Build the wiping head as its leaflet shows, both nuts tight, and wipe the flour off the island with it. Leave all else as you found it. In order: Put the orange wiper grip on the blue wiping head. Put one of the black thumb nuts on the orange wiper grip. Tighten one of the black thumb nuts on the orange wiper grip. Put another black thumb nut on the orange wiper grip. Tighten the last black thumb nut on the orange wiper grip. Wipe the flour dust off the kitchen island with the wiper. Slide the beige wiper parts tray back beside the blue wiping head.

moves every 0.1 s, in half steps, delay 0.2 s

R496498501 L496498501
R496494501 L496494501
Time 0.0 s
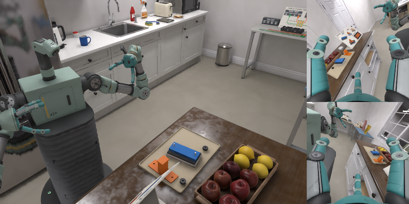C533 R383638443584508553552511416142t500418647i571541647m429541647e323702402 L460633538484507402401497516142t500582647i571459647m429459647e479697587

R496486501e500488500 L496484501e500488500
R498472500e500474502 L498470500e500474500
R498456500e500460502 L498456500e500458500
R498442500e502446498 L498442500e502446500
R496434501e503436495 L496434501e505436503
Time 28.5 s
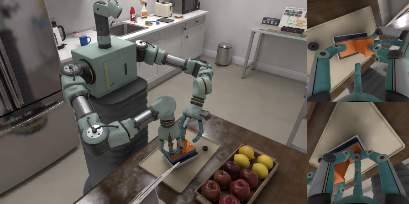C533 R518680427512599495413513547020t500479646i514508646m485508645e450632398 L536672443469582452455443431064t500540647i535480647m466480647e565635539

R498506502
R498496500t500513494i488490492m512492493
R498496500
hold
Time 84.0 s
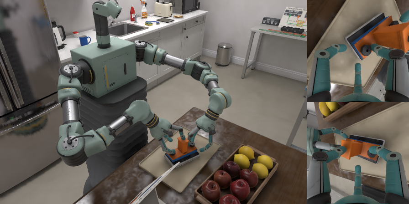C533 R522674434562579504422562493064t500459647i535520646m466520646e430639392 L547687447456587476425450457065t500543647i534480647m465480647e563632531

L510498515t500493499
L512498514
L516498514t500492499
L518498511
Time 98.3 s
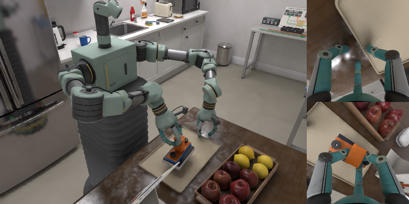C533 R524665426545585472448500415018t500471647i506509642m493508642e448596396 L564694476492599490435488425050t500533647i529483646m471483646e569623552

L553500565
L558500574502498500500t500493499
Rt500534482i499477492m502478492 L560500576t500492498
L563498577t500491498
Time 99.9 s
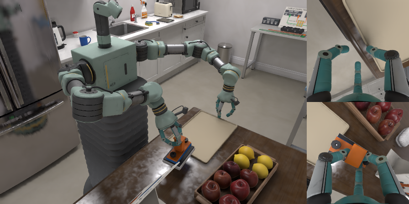C533 R524665426545585472448500415018t500471647i506509642m493509642e448596396 L600693519491599490436487424049t500532647i529483646m471483646e567619582

L562498575
L563498577
L560498574
L555496568t500492498
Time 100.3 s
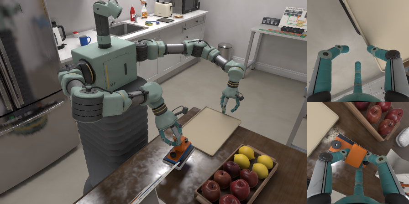C533 R524665426545585472448500415018t500471647i506509642m493509642e448596396 L610693530491599490436487424051t500534646i529483646m471483646e566619585

L546496560
L536496547t500491498
L521496531
Lt500491498
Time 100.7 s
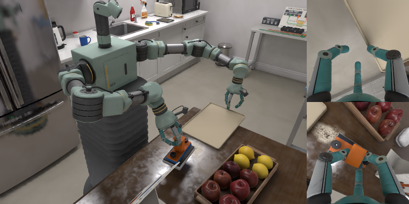C533 R524665426545585472448500415018t500471647i506509642m493509642e448596396 L618693539491599490436487424051t500534646i529483646m471483646e566619584

hold
hold
R504506510502504500500 L499494504t500494499
R509516521502508502500 L498492502t500495499
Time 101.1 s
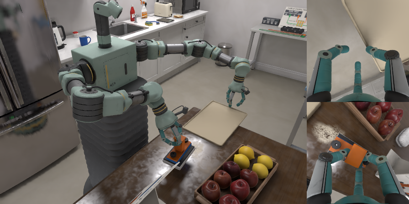C533 R524665426545585472448500415018t500471647i506509642m493509642e448596396 L621693542491599490436487424049t500531646i529483646m471483646e566619584

R520530535503514504500 L491492495
R523538541503518506500 L483494484t500498499
R517540534503516504500 L474498474t500504501
R507536519502512502500 L471500470t500506501
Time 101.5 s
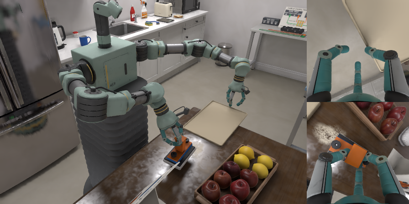C533 R526669429543586471444500417018t500471647i506509642m493509642e455599400 L621693543492599491436488424046t500527645i529483646m471483646e566619585

R499524506 L476498475t500505501
hold
hold
hold
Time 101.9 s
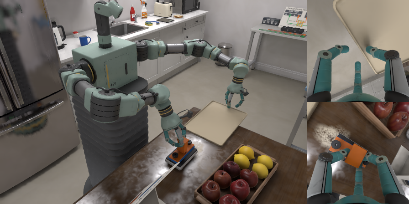C533 R528674432540586469439500421018t500471647i506509642m493509643e459602402 L618693539492599491436488424049t500532646i529483646m471483646e566619585

hold
hold
R496500503
R496502503500500502500
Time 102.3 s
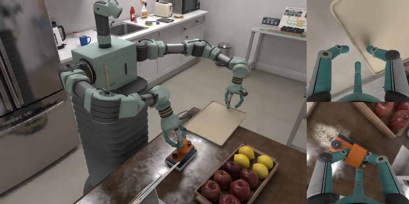C533 R528675432540586469438500421018t500471647i506509642m493509643e459602402 L617693538492599491436488424050t500533646i529483646m471483646e566619585

hold
R499498504
R504498516
R513498528
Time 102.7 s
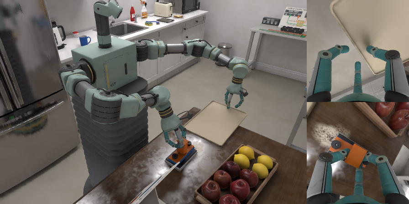C533 R528676433539587469438499421018t500471647i506509642m493509643e460603402 L617693538492599491436488424050t500533646i529483646m471483646e566619585

R519500544
R524500551
R527500557
R527500559
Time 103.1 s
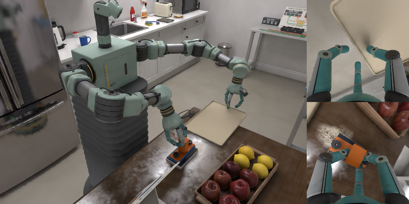C533 R531676437539587469438499421018t500471647i506509642m493509643e465603406 L617693538492599491436488424050t500533646i529483646m471483646e566619585

R527500559
R529500556
R535500545
R541500532
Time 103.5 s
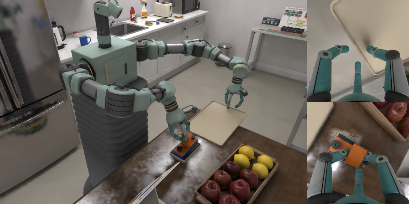C533 R536676446539587469438499421018t500471647i506509642m493509642e473603413 L617693538492599491436488424050t500533646i529483646m471483646e566619585

R546500507
R548500482
R547502464
R548500456
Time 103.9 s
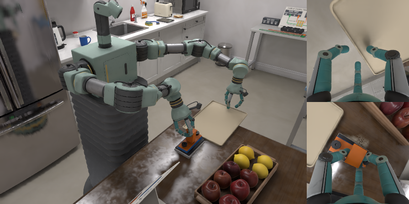C533 R543676451539587469438499421018t500471647i506509642m493508643e477604418 L617693538492599491436488424050t500533646i529483646m471483646e566619585

R544500455
R539500451
R519500451
R496498448
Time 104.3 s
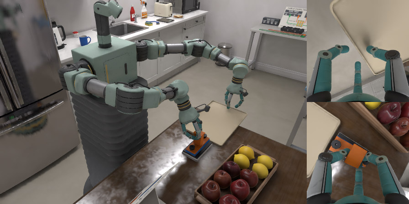C533 R551676444539587469438499421018t500471647i506509642m493508643e477606418 L617693538492599491436488424050t500533646i529483646m471483646e566619585

R472498450
R454498452
R447498456
R445500458
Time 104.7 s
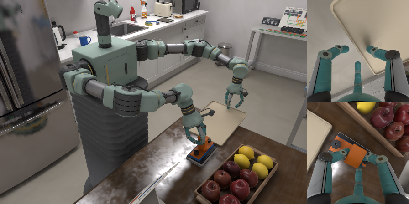C533 R551676436539587469438499421018t500471647i506508642m493508643e473606413 L617693538492599491436488424050t500533646i529483646m471483646e566619585

R445500460
R445500460
R448500464
R454500467
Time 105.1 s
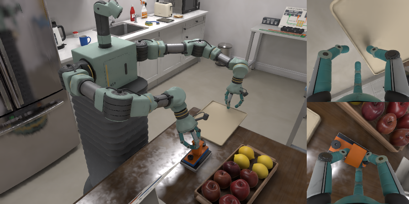C533 R543676430539587469439500421018t500471647i506508642m493508642e465605406 L617693538492599491436488424050t500533646i529483646m471483646e566619585

R468500477
R482500487500500500500
hold
hold
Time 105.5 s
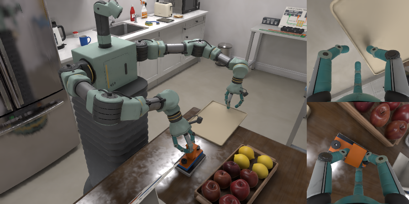C533 R536676425539587469438500421018t500471647i506508642m493508642e460604402 L617693538492599491436488424050t500533646i529483646m471483646e566619585

hold
R494490499 L491498493
R492480499 L486498488
R476470500500498500500 L481500483
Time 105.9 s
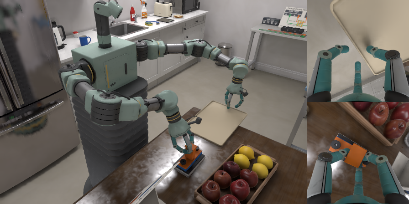C533 R536676425539587469439500421018t500471647i506508642m493508643e459604402 L617693538492599491436488424050t500533646i529483646m471483646e566619585

R460462500500496498500 L479500483
R437458500500494500500 L482498487
R423456500500494500500 L484498490
R425462499500494500500 L489496492
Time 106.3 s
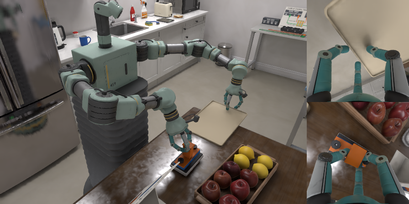C533 R532672424539587470439500420018t500471647i506508642m493508643e457602401 L615694535492599491436488424050t500533646i529483646m471483646e566619585

R439470499
R462480500500496500500 Li499503500m499503500
R480488499
Li499505500m499504500
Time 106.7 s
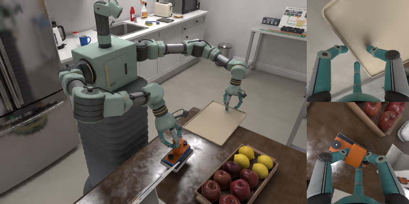C533 R521667424540587471442500418018t500471647i506508642m493508643e447597396 L614694535492599491436488424052t500533646i529481647m472481647e566619585

Li499505500m499504500
Lm499505500
Li499505499
Li499505499
Li499506499m500505500
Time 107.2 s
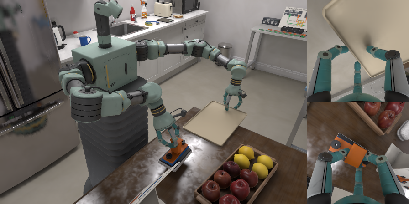C533 R520667424540587471443499418018t500471647i506508642m493508643e447596396 L614694535492599491436488424051t500533646i529482647m471482647e566619585

R496496499
hold
R496496499
hold
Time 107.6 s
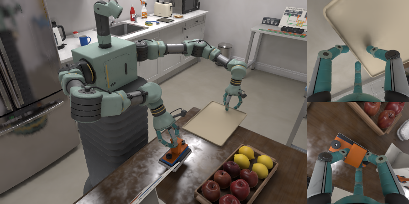C533 R520667424540587471443499418018t500471647i506508642m493508643e446596396 L614694535492599491436488424049t500533646i529484647m471484647e566619585

hold
L486496488
L476496475
L461496459
L449496445
L439494435i499503500m501502499
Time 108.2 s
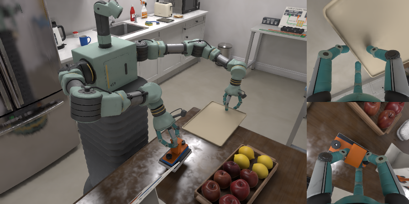C533 R520667424540587471443499418018t500471647i506508642m493508643e446596396 L613694534492599491436488424049t500533646i528484647m471484647e566619585

L434494427
L429494424
L429496422i500502499
L429496422
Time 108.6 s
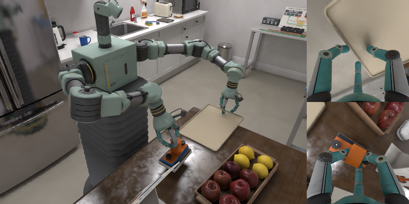C533 R520667424540587471443499418018t500471647i506508642m493508643e446596396 L605694525492599491436488424049t500533646i528484647m471484647e566619584

L429496422m501501499
L429494424m500501500
L429494424i499502500m500501500
L429494424
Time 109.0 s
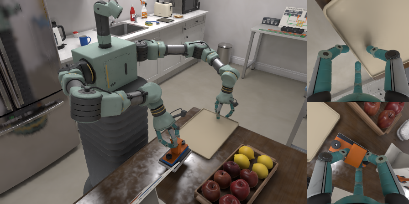C533 R520667424540587471443499418018t500471647i506508642m493508643e446596396 L593694511492599491436488424049t500533646i529484646m472484646e568620577

L429496424i499502500
L429496424
L429496424
L429496424
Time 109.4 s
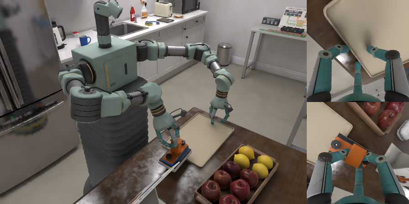C533 R520667424540587471443499418018t500471647i506508642m493508643e447596396 L584694500492599491436488424050t500533646i529484647m471483647e569621572

L430496426
L430496426m501503500
L432496426
L434496429
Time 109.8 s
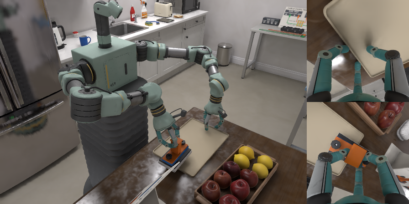C533 R520667424540587471443499418018t500471647i506508642m493508643e447596396 L572694486492599491436488424050t500533646i529483647m471483647e569622559

L439496435
L449496445
L459496458
L474496474
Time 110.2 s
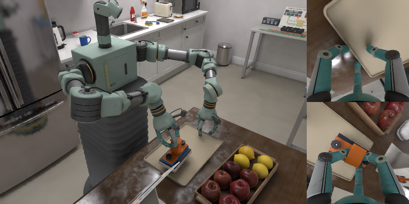C533 R520667424540587471443499418018t500471647i506508642m493508643e447596396 L562694475492599491436488424050t500533646i529483647m472483647e569624549

Lm500503499
hold
hold
R506502513 L501494506
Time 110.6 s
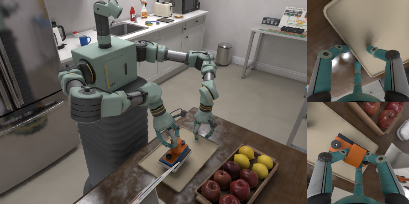C533 R520667424540587471443499418018t500471647i506508642m493508643e447596396 L559694471492599491436488424050t500533646i529483647m471483647e568624545

R518508526502502500500 L506490511
R530518538 L508474513
R535524541502502500500 L508456515m501503500
R527530532 L510436527493504497500i500499500m500499500
